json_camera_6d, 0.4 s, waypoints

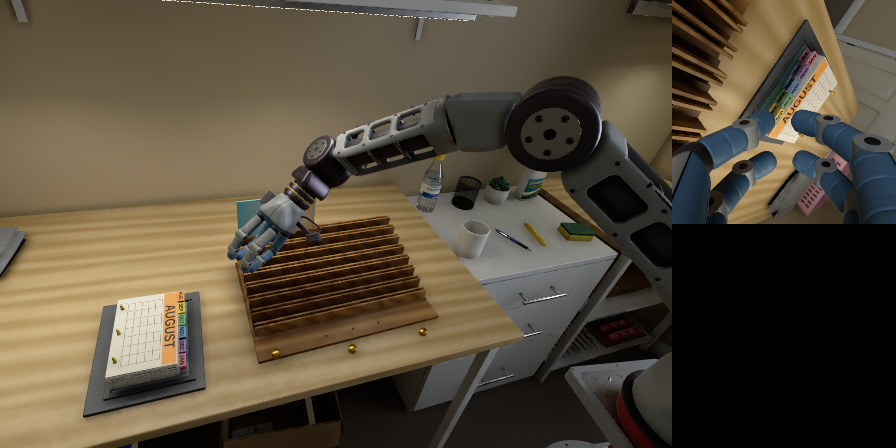R -179 69 739, -66 75 2, -19 -13 -97, 12, tips 19 -14 147, 18 14 146, -18 14 147, -18 -14 147. Base. Camera 1458, 10 -81 -58
{"arm": {"position": [-0.179, 0.069, 0.739], "rotation": [0.729, 0.644, -0.230, -0.189, -0.134, -0.973], "gripper": 0.012, "thumb": [0.019, -0.014, 0.147], "index": [0.018, 0.014, 0.146], "middle": [-0.018, 0.014, 0.147], "ring": [-0.018, -0.014, 0.147]}, "base": [0.000, 0.000, 0.000]}

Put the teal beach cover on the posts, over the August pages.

{"arm": {"position": [-0.132, -0.005, 0.785], "rotation": [0.902, 0.419, 0.108, -0.032, 0.315, -0.949], "gripper": 0.011, "thumb": [0.019, -0.014, 0.147], "index": [0.018, 0.014, 0.146], "middle": [-0.018, 0.015, 0.147], "ring": [-0.018, -0.014, 0.147]}, "base": [0.000, 0.000, 0.000]}
